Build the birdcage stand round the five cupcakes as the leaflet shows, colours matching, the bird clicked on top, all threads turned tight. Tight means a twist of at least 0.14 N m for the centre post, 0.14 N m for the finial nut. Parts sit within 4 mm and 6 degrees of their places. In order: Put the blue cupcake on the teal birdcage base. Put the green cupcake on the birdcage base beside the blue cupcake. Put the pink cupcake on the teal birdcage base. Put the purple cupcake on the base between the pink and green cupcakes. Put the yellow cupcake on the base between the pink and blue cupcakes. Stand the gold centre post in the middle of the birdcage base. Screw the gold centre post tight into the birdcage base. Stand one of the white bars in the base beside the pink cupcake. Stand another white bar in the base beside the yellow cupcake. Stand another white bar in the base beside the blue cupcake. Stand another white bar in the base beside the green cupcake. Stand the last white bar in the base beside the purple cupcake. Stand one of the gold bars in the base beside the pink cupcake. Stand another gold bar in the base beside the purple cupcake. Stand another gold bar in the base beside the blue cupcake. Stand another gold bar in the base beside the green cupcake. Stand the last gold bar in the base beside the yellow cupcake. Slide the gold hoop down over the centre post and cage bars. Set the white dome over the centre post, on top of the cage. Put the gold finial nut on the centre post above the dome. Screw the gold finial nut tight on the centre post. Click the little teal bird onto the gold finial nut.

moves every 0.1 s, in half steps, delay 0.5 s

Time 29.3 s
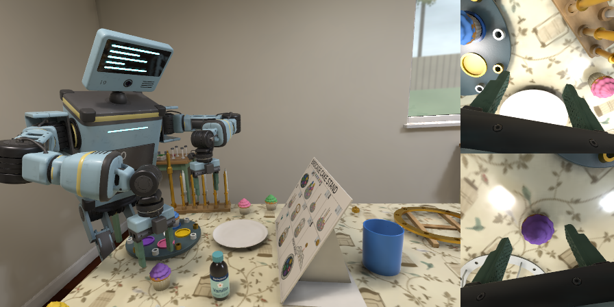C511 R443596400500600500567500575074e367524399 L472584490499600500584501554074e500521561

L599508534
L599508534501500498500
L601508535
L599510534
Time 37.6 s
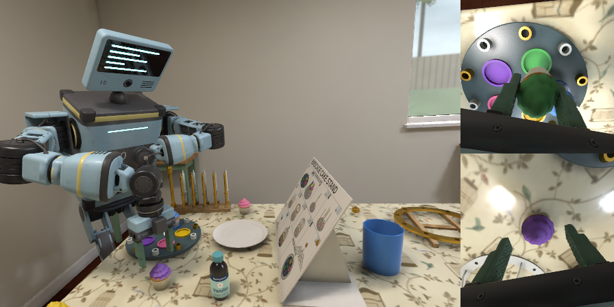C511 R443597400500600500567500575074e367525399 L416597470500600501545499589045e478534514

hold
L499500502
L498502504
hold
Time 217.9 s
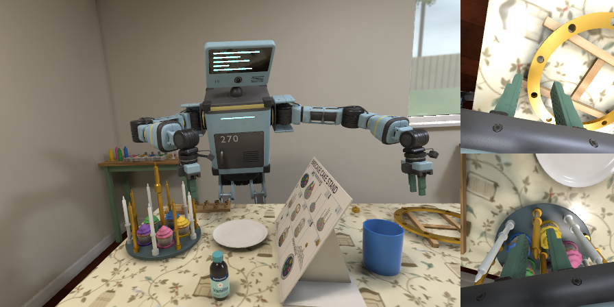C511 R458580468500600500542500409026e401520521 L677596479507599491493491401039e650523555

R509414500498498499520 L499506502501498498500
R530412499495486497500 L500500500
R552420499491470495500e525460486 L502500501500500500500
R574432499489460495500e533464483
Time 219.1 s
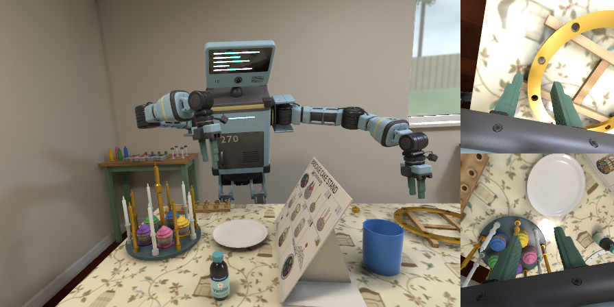C511 R483545469511599491576486436046e413505516 L677599479507599491494492401039e649524554

R579450504496460485500
R563460505496468489500
R547470504497476492500
R524484501500486496500
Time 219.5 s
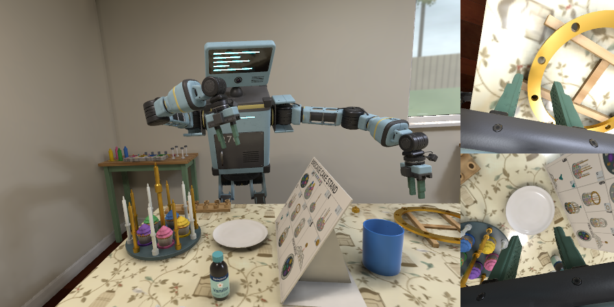C511 R500534469522597491590476463046e422502513 L677599479507599491494492401039e649524554

hold
hold
hold
L496518498
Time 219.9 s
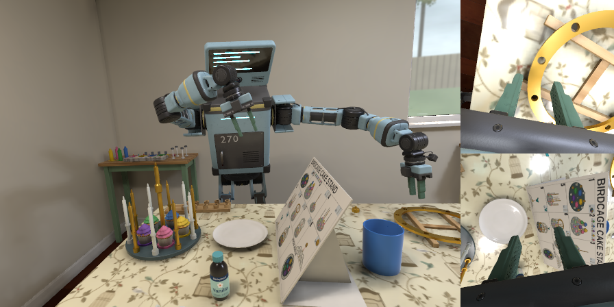C511 R516524470533594496594467489046e434499510 L677599479507599491494492401039e649524554

L493536496
L491550495
R500500500 L493552496
L496546498
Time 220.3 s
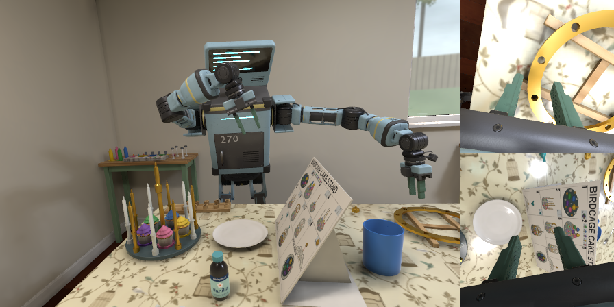C511 R517523470534594498594466493046e437499510 L677599479507599491494492401039e649524554

L498534499
L500518500
hold
hold
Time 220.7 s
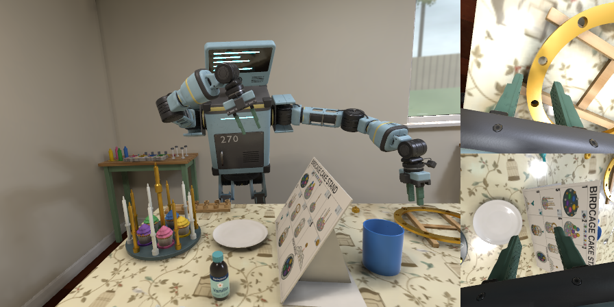C511 R517523470534594497594466493046e437499510 L676607479507599491494492401039e648526552

hold
L502500501500500500460
hold
L500500500
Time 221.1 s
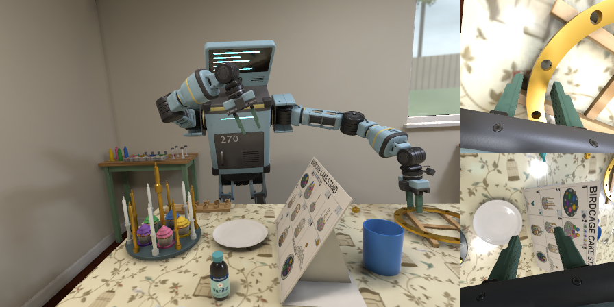C511 R517523470534594497594466493046e437499510 L675614478507599491494492401039e646530550

hold
hold
hold
hold
hold
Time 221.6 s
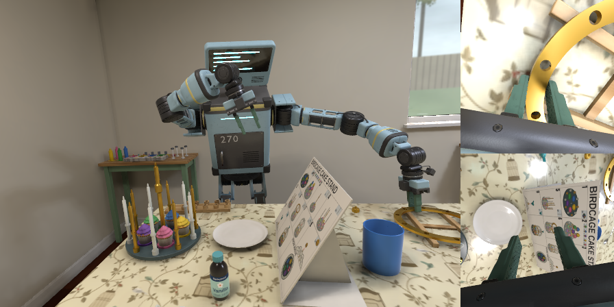C511 R517523470534594497594466493046e437499510 L675614479507599492494492400025e646530550

R500486500 L500476500
R500474500 L498450499
R500466500 L497420496496498500500e517462524
R500472500 L494402499e520458528
R500482500 L487392498
L481394497499500502500
L477392493
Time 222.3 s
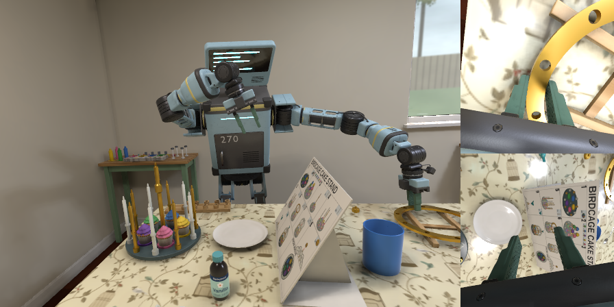C511 R517521470534594497594466493046e437498510 L675611479507599493494493400024e647529550

L468392493
L459396493
L453402492497502501500
L451418491497512501500
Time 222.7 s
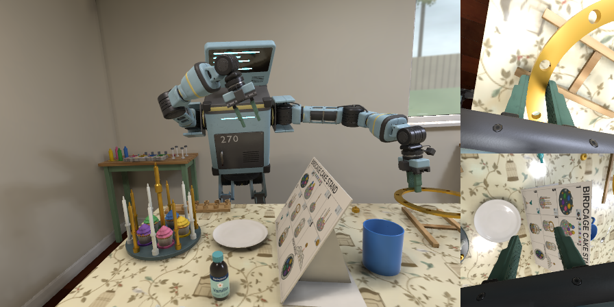C511 R518516470534594497594466493046e439495511 L673587478507599492494493400024e650520557

L454432490497526501500
L454444490497534501500
L452448489497536501500e498482495
L446454491497536501500
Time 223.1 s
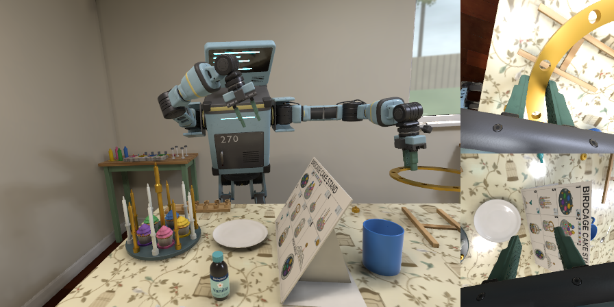C511 R518516470534594497594466493046e439495511 L665565477507599492494493400024e651516558

L445454490497536501500
L442460491497536501500
L438462489497536501500
L434464489499536502500
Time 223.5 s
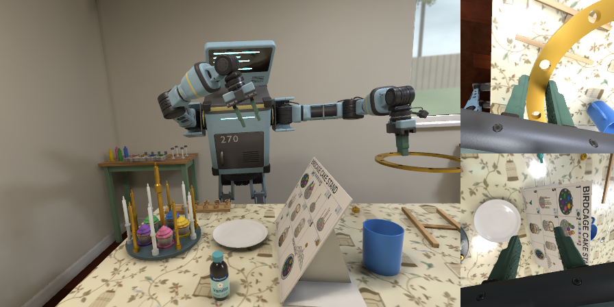C511 R518516470534594497594466493046e439495511 L655553476505599491471493404024e650513556

L432468488499536502500
L428472488497536501500
L425474489496536503500
L423476488498536504500
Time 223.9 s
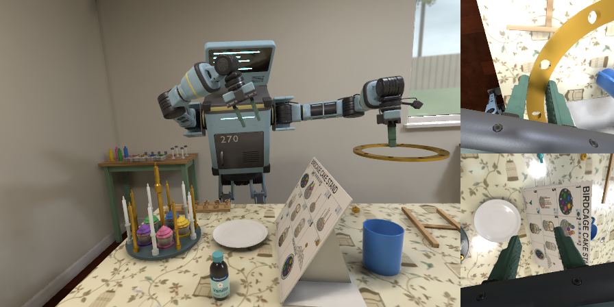C511 R518516470534594497594466493046e439495511 L644545474503599490449493414024e650511554

L423478488499536502500e483486471
L421478487499536502500e482484473
L421478487499536502500
L419478488499536502500
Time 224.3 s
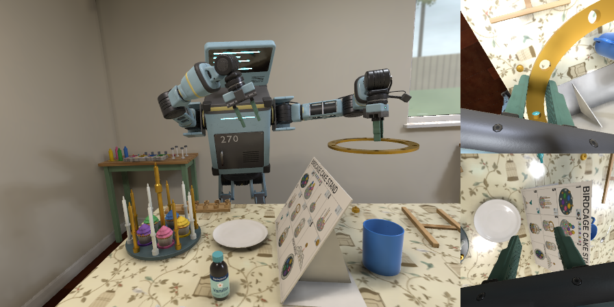C511 R518516470534594497594466493046e439495511 L629539472501599489427493432024e647509549

L420478489498536504500
L420478489498536504500
L420478489498534504500
L423478488498534504500
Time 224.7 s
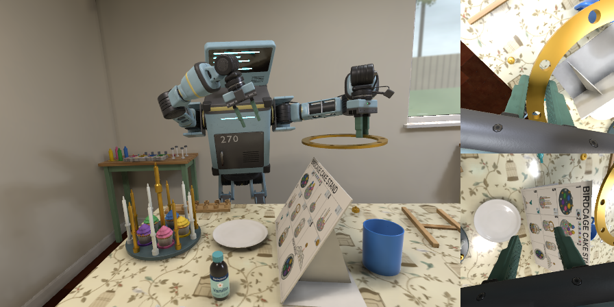C511 R518516470534594497594466493046e439495511 L611534469497599490410493457024e642506540

L425482489498536504500e464484464
L433490491499536502500e468488470
L443500493499532502500e472492475
L458520494501520503500
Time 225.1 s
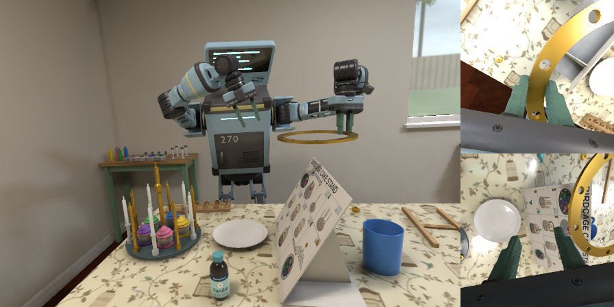C511 R518516470534594497594466493046e439495511 L596530467495599491402493480024e637505534

L473532495
L487526498
hold
R499498502
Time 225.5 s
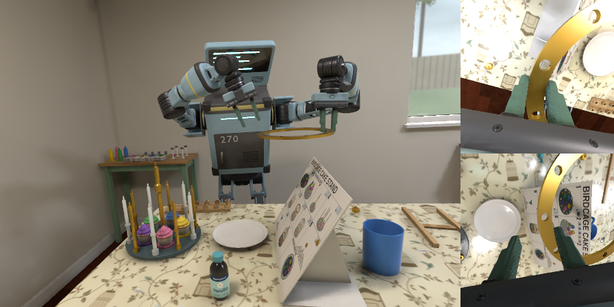C511 R518516470534594497594466493046e439495511 L579528465492599492401493510024e628502525

hold
hold
hold
L500498500500500504500 B501498497
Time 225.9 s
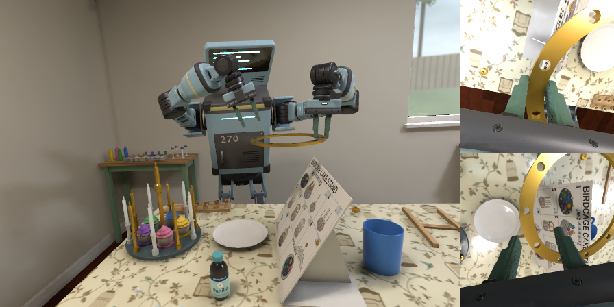C511 R518516470534594497594466493046e439495511 L575533464492599493401493513024e627504524

B503494488
B507487474
B511481461
B514475450
B516470440
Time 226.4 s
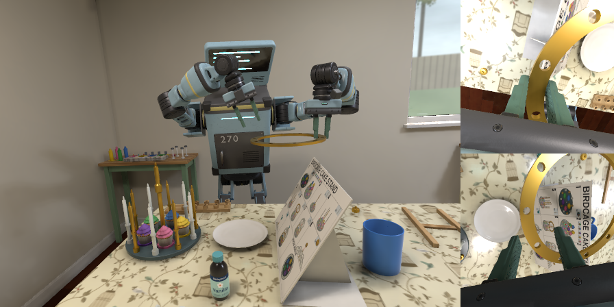C511 R517516470534594497594466493046e438495511 L575532464492599493401493513024e627504524

B518466434
B519464429
B519464428
B518465430
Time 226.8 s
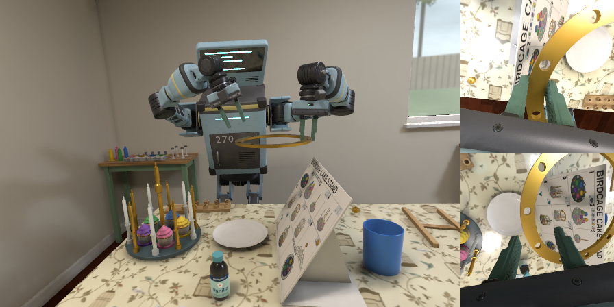C511 R495516466534594494592466483046e421495515 L552532454490599494403492524024e610504508

B517467435
B515471442
B513476451
B510481462
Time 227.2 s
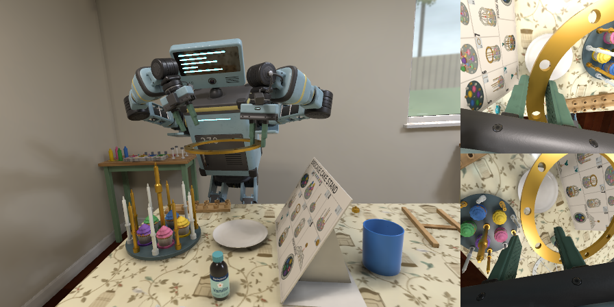C511 R457516465532594488588466466046e397495525 L511532443489599496409492541024e583504488

B507487474
B503495488
hold
hold
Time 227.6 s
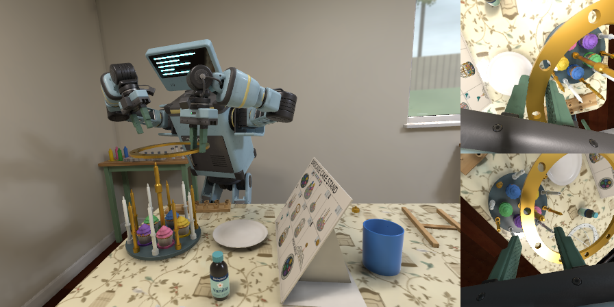C511 R418516472530594482580465450046e369495542 L467532440489599498418492557024e544504470

L502498501501500503500
hold
hold
hold
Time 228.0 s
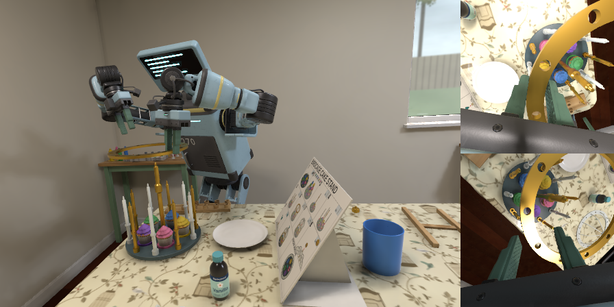C511 R405516476528594480576465445046e359495551 L451532441489599498422493562024e527504465

hold
hold
hold
L499518502
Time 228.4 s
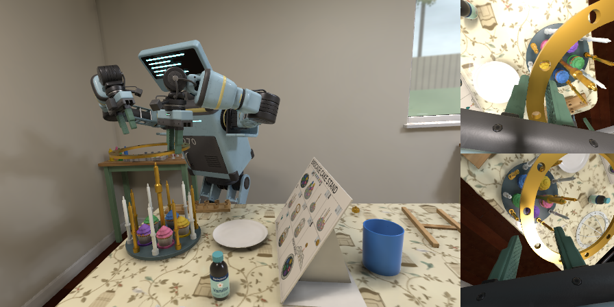C511 R406516476528594480576466445046e359495551 L452532440489599498422492562024e527504465

R500504500 L500540504
R501524503 L504564506501502503500
R500546504 L501576507
R500572504 L501586507
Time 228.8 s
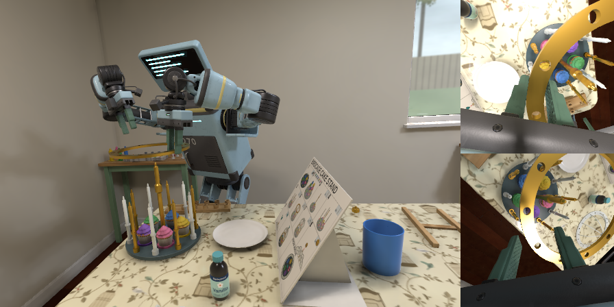C511 R406516476528594480576466445046e359495551 L452532440489599498422492562024e527504465

R502588505 L500586509504502502500e513532502
R501598507 L501578507504504502500e514526503
R500600509 L501564507
R500598509 L501546507501502503500
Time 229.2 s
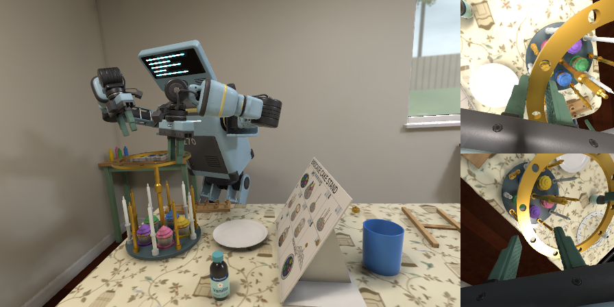C511 R406520476528594480577466446046e358496551 L453543441488599497422492563024e529508465

R501584507 L500526504
R502568505 L499512502
R500548504502500501500
R501522503 L500498500
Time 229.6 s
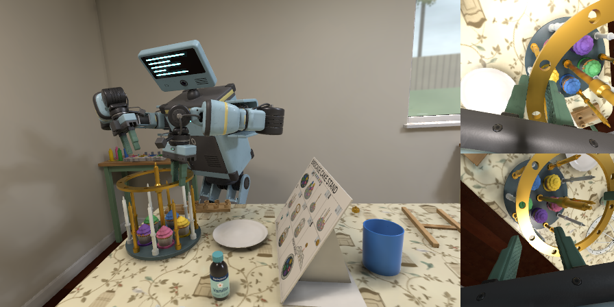C511 R406539477528594480577466446046e354506553 L453561443488599498423492564024e532515465

hold
R500500500
hold
R500502500
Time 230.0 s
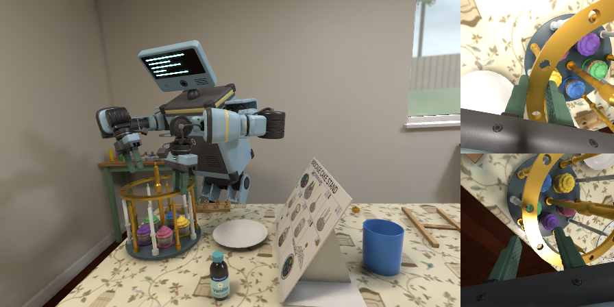C511 R406556478528594480577466446046e351517555 L453566443488599498424492564024e533518465

R498518495
R497534492499500502500
R502542492
R506538492
R504524496
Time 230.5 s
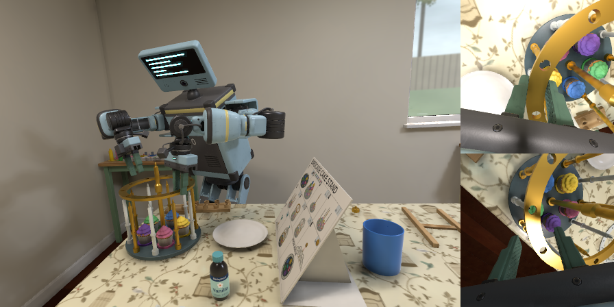C511 R406558478528594481577466445046e351518555 L453566443488599498424492564024e533518465

hold
R500500500
R500500500500500500460 L499498502
R500500500500500500460
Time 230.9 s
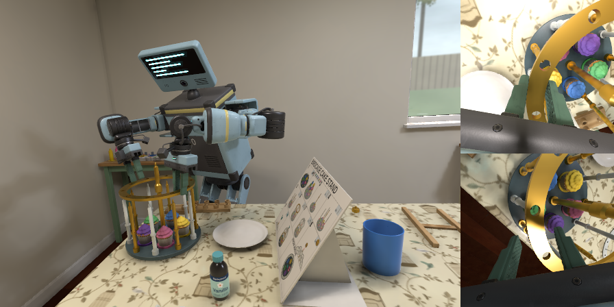C511 R406565477527594481577467446046e351521554 L453566443488599498424492564024e533518465

R500500500500500500464
hold
hold
hold
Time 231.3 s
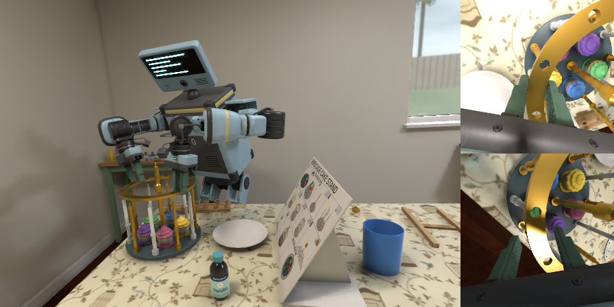C511 R406567476527594480577467446044e352523554 L453566443488599498424492564024e533518465

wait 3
R501500498 L501498498501500503500
R501502498498500499500 L501500498
R501506498 L500502500
R500510500 L499504502
R500510500 L499504502
R500510500 L499504502
R500510500 L499502502
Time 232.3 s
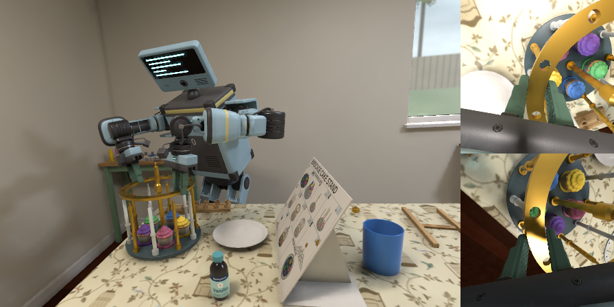C511 R406567476527594480577467446026e352523554 L453566443488599498424492564024e533518465

R500512500 L499502502
R499512502 L499502502
R499512502501500503500 L499502502
R500512500 L500502500
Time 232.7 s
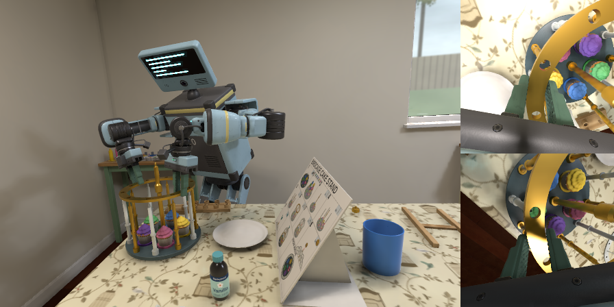C511 R407569476527594480577466446026e352524554 L453568443488599497423493564024e533519465

R500514500 L500502500
R499514502
R499512502 L497500501
R499512502 L499502502
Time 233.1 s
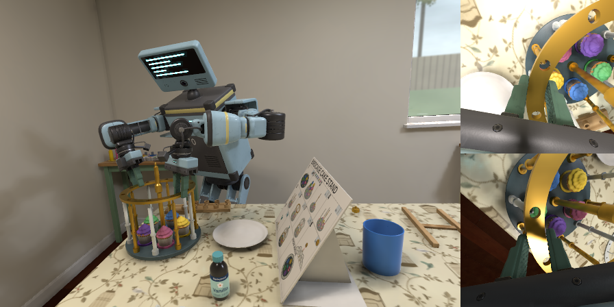C511 R407570476528594479577465446026e352525554 L453569443488599497424493564024e533519465

R499510502 L499502502
R500508500
hold
L501500498
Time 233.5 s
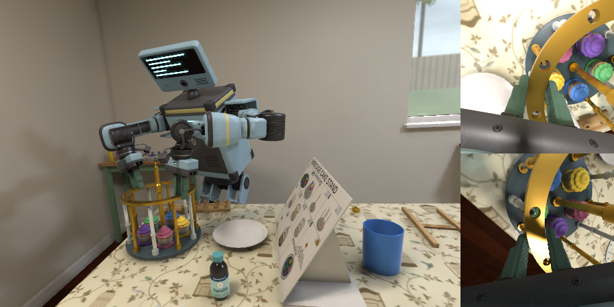C511 R407573476528594479577465447026e352526554 L453570443488599498424493564024e533520465

hold
hold
R503506499502502501500 L502502496
R503508499 L502504496
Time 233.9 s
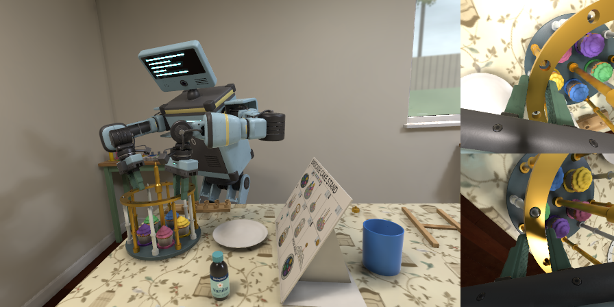C511 R406574476527594479577465447026e352527555 L453571443488599497424492564024e533520465

R503510499 L502508496
R501512498 L502512496
R503510499 L504512497
R501512498 L503514499
R502510496 L502514496
